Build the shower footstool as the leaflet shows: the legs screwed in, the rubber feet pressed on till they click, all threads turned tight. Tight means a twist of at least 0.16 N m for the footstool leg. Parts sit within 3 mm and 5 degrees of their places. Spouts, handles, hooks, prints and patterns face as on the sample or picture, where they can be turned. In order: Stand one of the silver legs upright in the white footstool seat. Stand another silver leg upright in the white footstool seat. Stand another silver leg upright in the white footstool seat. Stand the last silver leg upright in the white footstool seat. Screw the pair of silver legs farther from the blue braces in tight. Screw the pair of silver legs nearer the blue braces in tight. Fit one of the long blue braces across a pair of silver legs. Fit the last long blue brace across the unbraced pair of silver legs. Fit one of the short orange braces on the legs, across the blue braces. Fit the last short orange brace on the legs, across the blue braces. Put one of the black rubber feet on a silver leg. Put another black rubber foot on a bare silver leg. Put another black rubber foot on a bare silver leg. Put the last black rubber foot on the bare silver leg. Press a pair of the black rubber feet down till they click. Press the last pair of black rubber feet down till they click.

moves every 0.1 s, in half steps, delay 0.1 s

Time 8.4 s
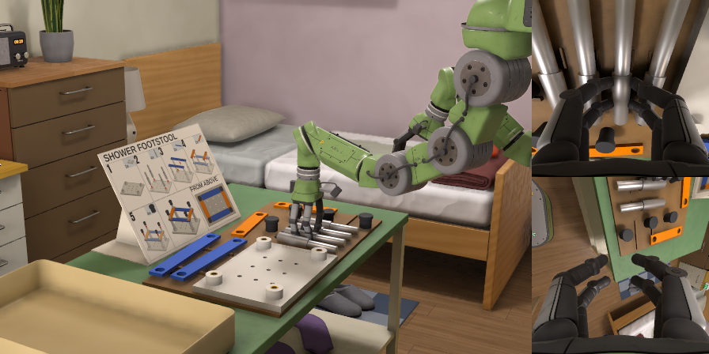C517 R598635733463591521426458553032t518476647i518524646m482524646r482476646e678620686 L531677714500600500455500411019t518519645i518484646m482484646r482518645e580619655

L498458493497504503500
L493446488494510507500
R503498497 L487448478489518510500
L483458471484524512500
L478468465482528514500
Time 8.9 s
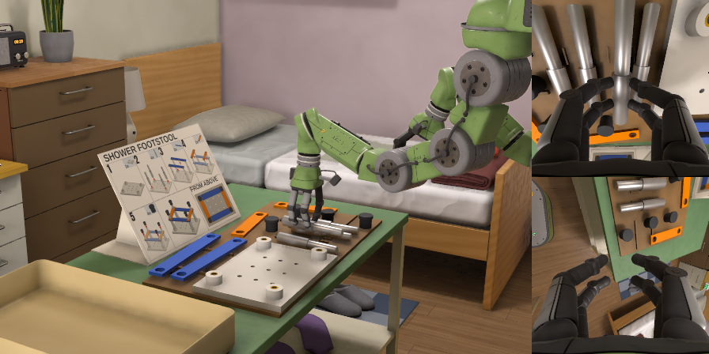C517 R598635733463591521426458553032t518476647i518524646m482524646r482476646e678620686 L529669712496600497450496413019t518518645i518484646m482484646r482518645e580616655

L476476465481528516500
L475480462479528515500
L477480463478530513500
L477480463476530512500
L477482463476528512500
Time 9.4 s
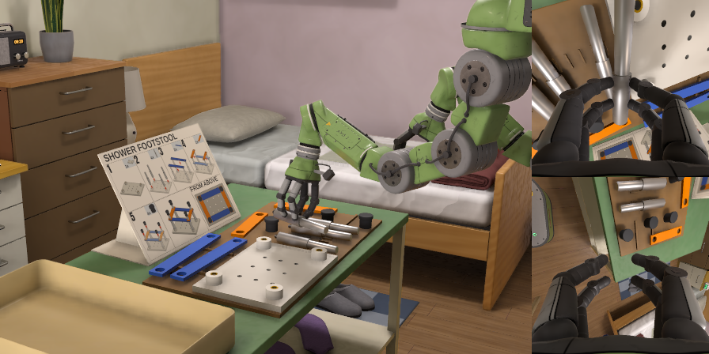C517 R598635732463591521426458553032t518476647i518524646m482524646r482476646e678620686 L522661702479596482430473434019t518518645i518484646m482484646r482518645e582617654

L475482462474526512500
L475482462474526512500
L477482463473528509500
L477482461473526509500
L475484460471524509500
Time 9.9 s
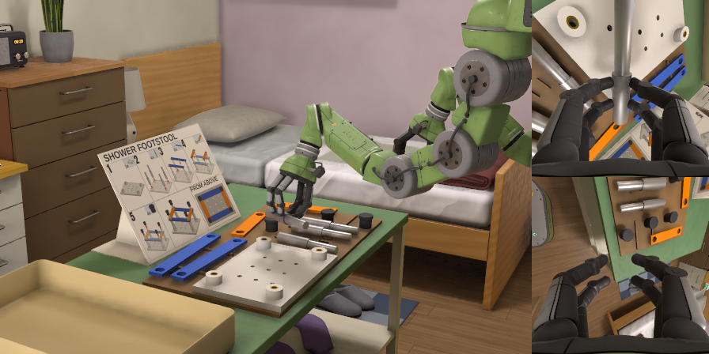C517 R598635732463591521426458553032t518476647i518524646m482524646r482476646e678620686 L514656692464588468420453463019t518518645i518484646m482484646r482518645e583620653

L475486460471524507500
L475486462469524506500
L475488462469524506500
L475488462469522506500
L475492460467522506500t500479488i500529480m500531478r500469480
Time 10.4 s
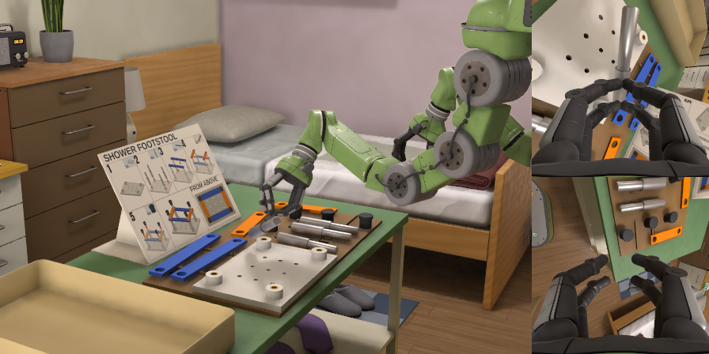C517 R598635732463591521426458553032t518476647i518524646m482524646r482476646e678620686 L507653682451576457418443492000t518509642i518495641m482495641r482508641e585623650

L475492460466520503500
L482494468472516503500t500507506i500493507m500494506r500506506
L492496483t500506506r500505506
L499498496t500504504i500495505m500496504r500504504
Lt500498501i500500502m500501502r500499502
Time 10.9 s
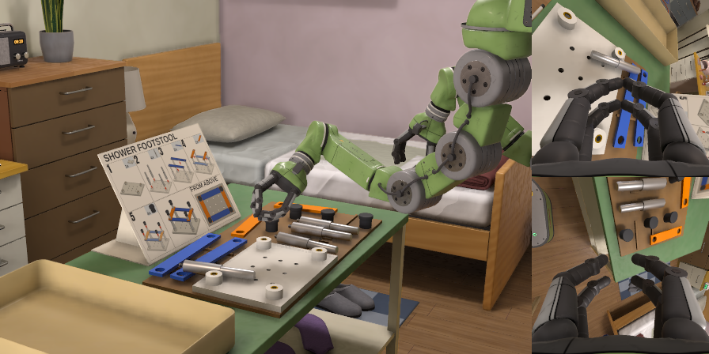C517 R598635732463591521426458553032t518476647i518524646m482524646r482476646e678620686 L500650673441561448421442522000t518511645i518495644m482494645r482509645e586626647

L502498499t500495500i500503501m500503501r500496501
Lt500495500m500504500r500496500
Lt500495500r500495500
Lt500493497i500511495m500511495r500489495
L501498498t500492496i500513493m500513494r500486494
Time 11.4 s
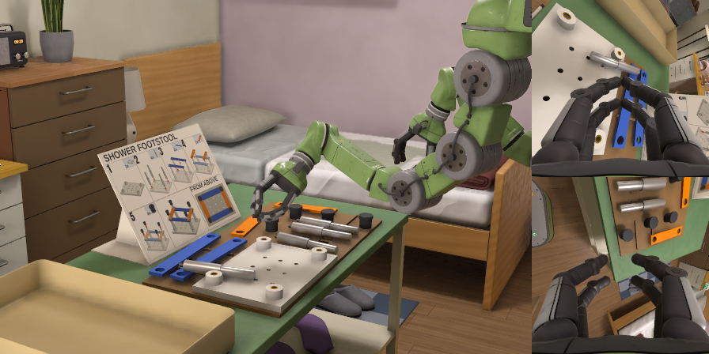C517 R598635732463591521426458553032t518476647i518524646m482524646r482476646e678620686 L500650673440561448421442522000t518507647i518494647m482494647r482508647e586626647

L499500496506496500500t500500498i500504496m500503497r500496496
L497500489513492499500t500510499i500490499m500490499r500509499
L494500482521488499500t500514500i500483500m500484500r500515500
L492504477527482501500t500512501
L490506475529480499500i500490501r500509501
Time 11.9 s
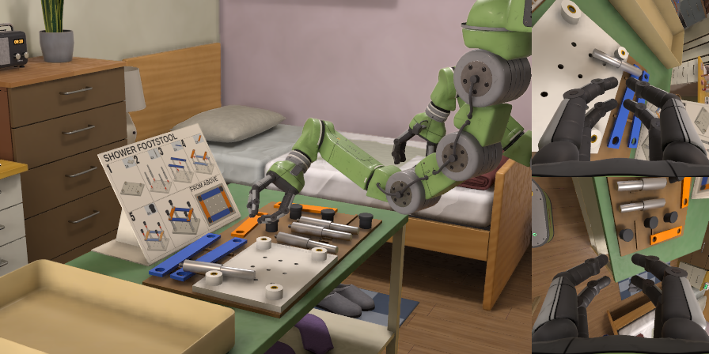C517 R598635732463591521426458553032t518476647i518524646m482524646r482476646e678620686 L499651670444567451420440509016t518517646i518485646m482485646r482515646e585626646

L490504475531478500500
L490504475530476498500r500501500
L490506475528476497500
L490504475528476497500
L490506475528476495500
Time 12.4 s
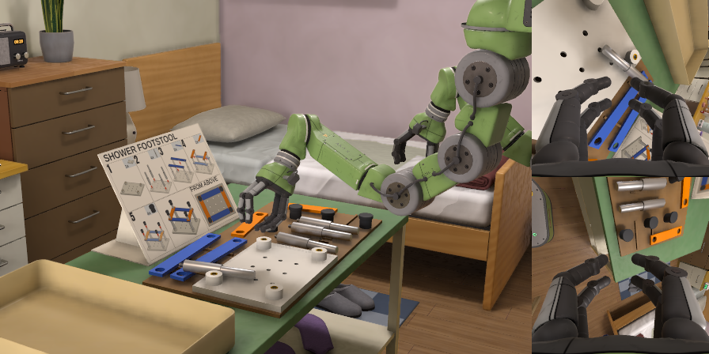C517 R598635732463591521426458553032t518476647i518524646m482524646r482476646e678620686 L496653664455580460421443476026t518521647i518479646m482479646r482521647e582625642

L490506475528474495500
L490506477526474495500
L490508477524474494500
L490508477524472494500
L490508475524472494500
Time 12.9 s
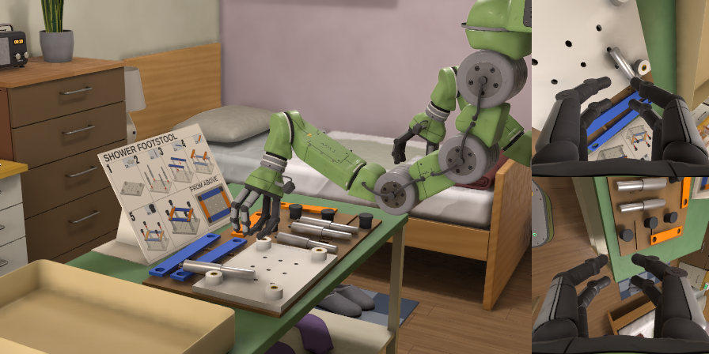C517 R598635732463591521426458553032t518476647i518524646m482524646r482476646e678620686 L494655659466589471427455448026t518521647i518479646m482479646r482521647e577623638

L490508475523472492500
L492508475523472492500
L492510475521470491500
L490510477520470489500
L490508477520470489500
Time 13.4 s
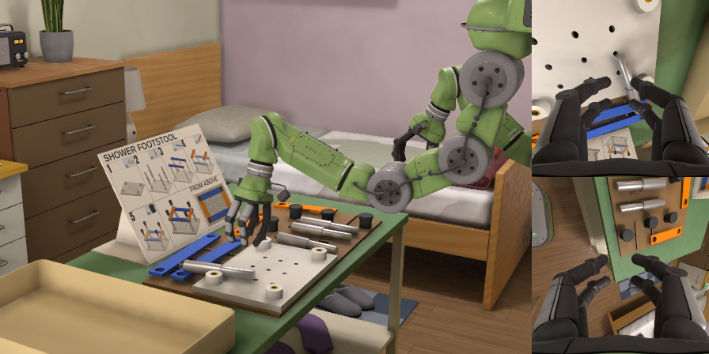C517 R598635732463591521426458553032t518476647i518524646m482524646r482476646e678620686 L491659652481597484444476421026t518521647i518479646m482479646r482521647e572621633

L492510477520470489500
L492510477518470488500
L491508479516472488500
L494508482513476489500
L495506486510482492500
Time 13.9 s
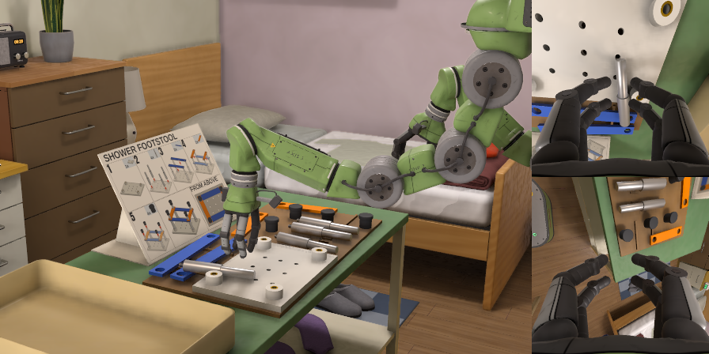C517 R598635732463591521426458553032t518476647i518524646m482524646r482476646e678620686 L488662647495600497466496406026t518521647i518479646m482479646r482521647e565616628

L498504491505488495500
hold
L504498499
hold
hold
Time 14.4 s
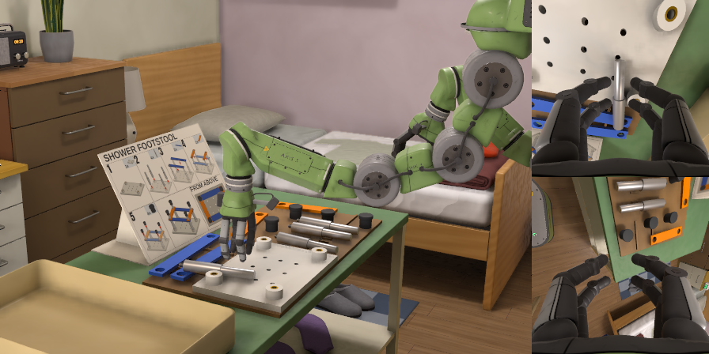C517 R598635732463591521426458553032t518476647i518524646m482524646r482476646e678620686 L488663645498600500473500404026t518521647i518479646m482479646r482521647e563614627

hold
L502506501
L504516501
L506528502
L506536500501500498500
L504536501
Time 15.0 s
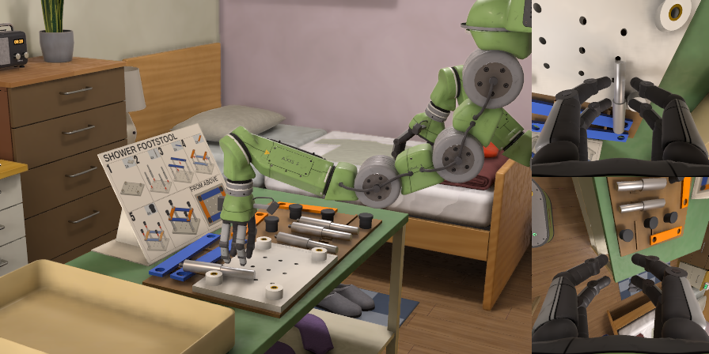C517 R598635732463591521426458553032t518476647i518524646m482524646r482476646e678620686 L488666645498600500473500404026t518521647i518479646m482479646r482521647e563616627

L502532501
L502524501
L504514499
L504506499
hold
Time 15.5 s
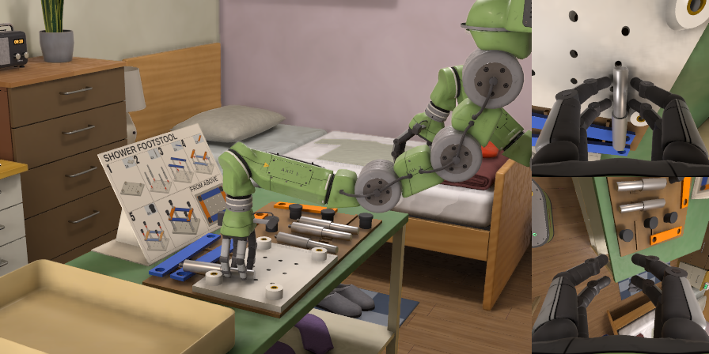C517 R598635732463591521426458553032t518476647i518524646m482524646r482476646e678620686 L488675645499600500473500404026t518521647i518479646m482479646r482521647e564618627

hold
hold
hold
L502496501
hold
L504496501
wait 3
Lt500495500i500504500m500504500r500495500
hold
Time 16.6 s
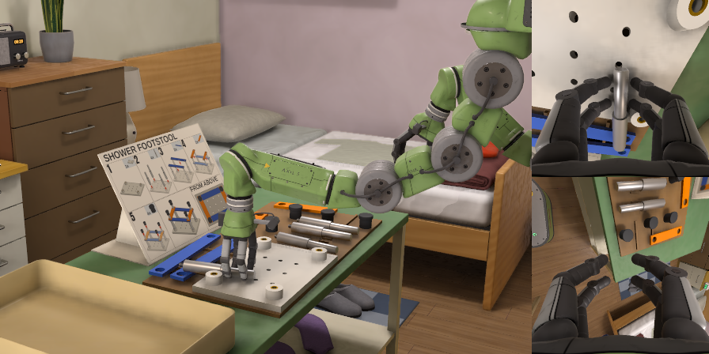C517 R598635732463591521426458553032t518476647i518524646m482524646r482476646e678620686 L488675645499600501473500404026t518521647i518479646m482479646r482521647e564618627

Lt500495500i500504500m500504500r500495500
Lt500495500i500504500m500505500r500495500
Lt500499500i500501500m500501500r500498500
Lt500487494i500519492m500519492r500481492
Lt500475486i500536480m500535480r500465479
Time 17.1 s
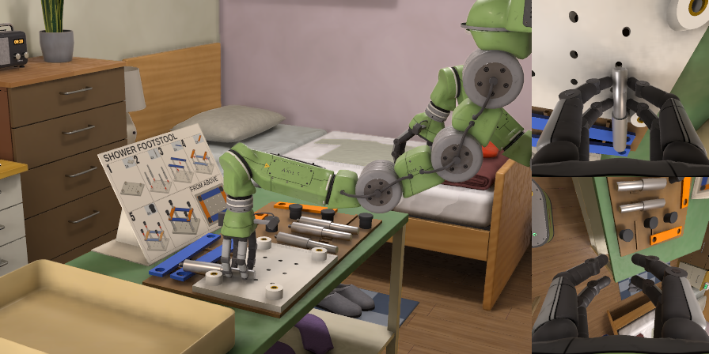C517 R598635732463591521426458553032t518476647i518524646m482524646r482476646e678620686 L488675645499600501473500404018t518516647i518482647m482482647r482517647e564618627

L502498501t500467480i500545469m500545469r500455468
L502492501t500469481r500457470
L502482501t500470482r500458471
L502468499499502504500
L502454499497508505500
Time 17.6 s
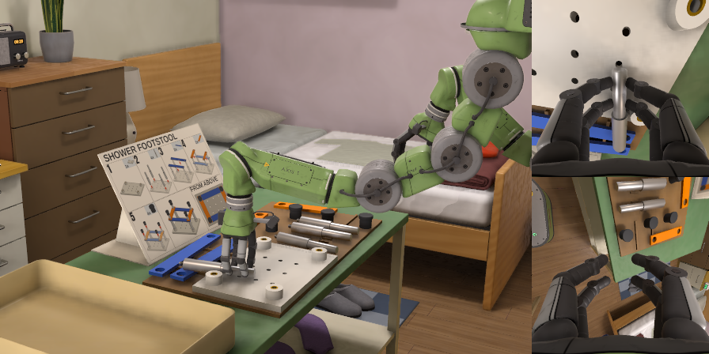C517 R598635732463591521426458553032t518476647i518524646m482524646r482476646e678620686 L488674646499600500473500404014t518513645i518484646m482484646r482514645e564618627

L500448500492516508500
L500452500486524513500
L498462499484528514500
L498472499482530514500
L498476501480530513500
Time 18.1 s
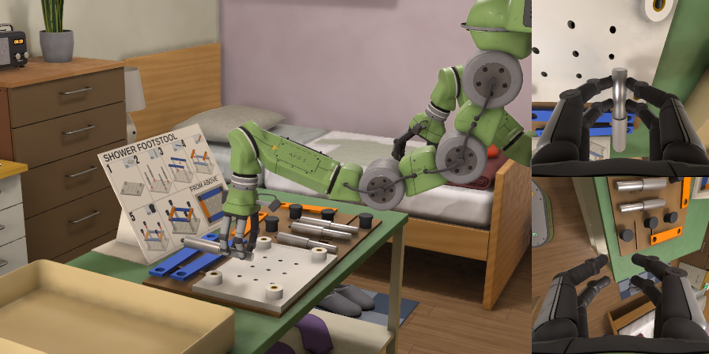C517 R598635732463591521426458553032t518476647i518524646m482524646r482476646e678620686 L487662645490599493458489410014t518513645i518484646m482484646r482514645e566617628

L498480499480530513500
L499482498478530513500
L499482498478530511500
L498482499477528510500
L498482499475528510500
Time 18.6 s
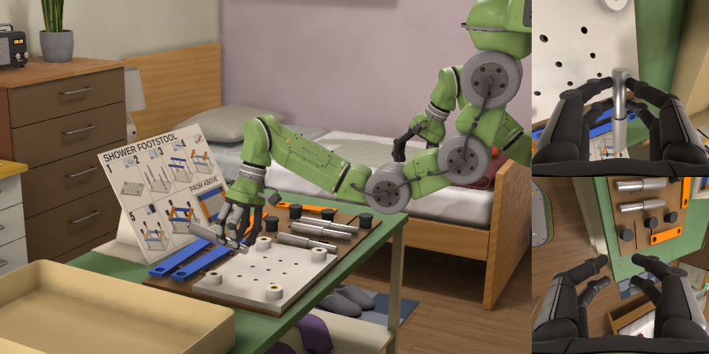C517 R598635732463591521426458553032t518476647i518524646m482524646r482476646e678620686 L486657644475594479437468429014t518513645i518484646m482484646r482514645e570621631

L498482499475528510500
L499482498475528508500
L498482499473526507500
L499482498473526507500
L498482499471526507500
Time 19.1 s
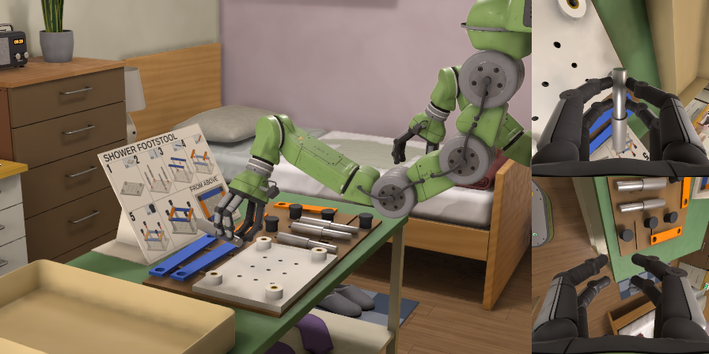C517 R598635732463591521426458553032t518476647i518524646m482524646r482476646e678620686 L484653644461585466426449457014t518513645i518484646m482484646r482514645e575624633

L499484498472524505500
L498482499472522505500
L497484497470522504500
L496482499468522504500
L499482498468522504500
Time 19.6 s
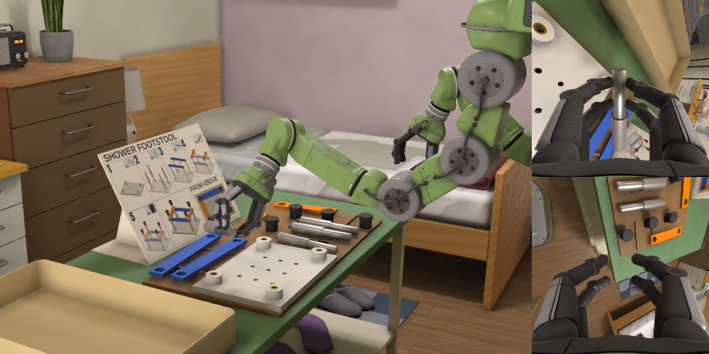C517 R598635732463591521426458553032t518476647i518524646m482524646r482476646e678620686 L482648643448573455422438490014t518513645i518484646m482484646r482514645e578626635

L499484498468520502500
L499484498467520501500
L496484499467518501500
L496484499467518501500
L497484497465516501500
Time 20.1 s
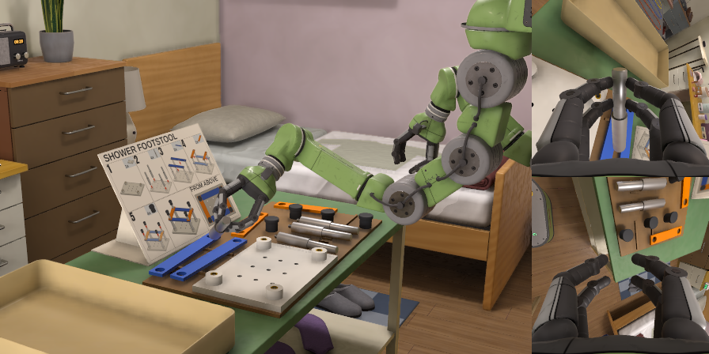C517 R598635732463591521426458553032t518476647i518524646m482524646r482476646e678620686 L481644642438557446424439523014t518513645i518484646m482484646r482514645e582628635

L499484498465514499500
L499482498465514499500
L497482497463514498500
L497484497463512498500t500471483i500544469m500544469r500459472
L497484497463510498500
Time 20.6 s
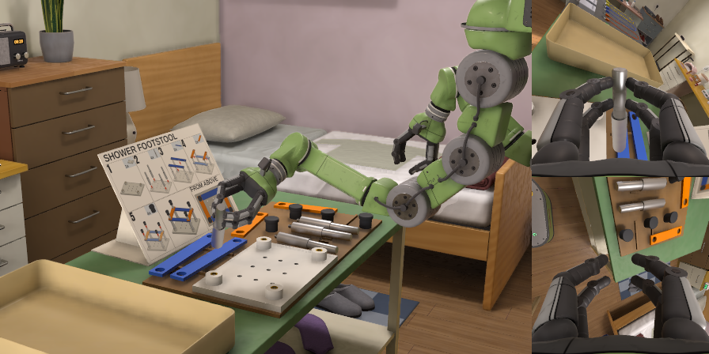C517 R598635732463591521426458553032t518476647i518524646m482524646r482476646e678620686 L479639642430539439429453552014t518513645i518484646m482484646r482514645e584630635

L497484497463508498500
L496486499463508498500
L496486499463508498500
L497488497461506498500
L497492495464504497500
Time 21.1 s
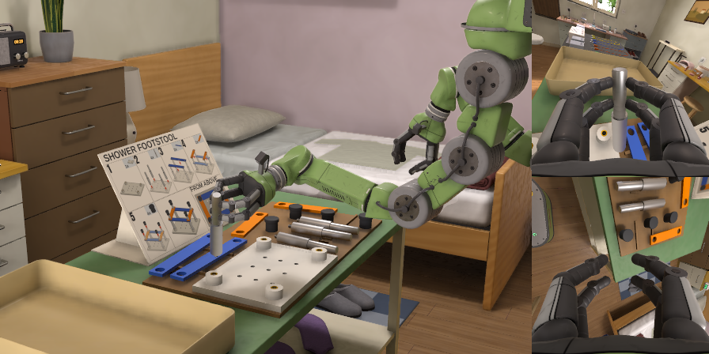C517 R598635732463591521426458553032t518476647i518524646m482524646r482476646e678620686 L477635641426520436433473569014t518513645i518484646m482484646r482514645e585630636

L497496497466502497500
L497500497471502499500
L499506498480502499500
L501504498488500499500
L502500499
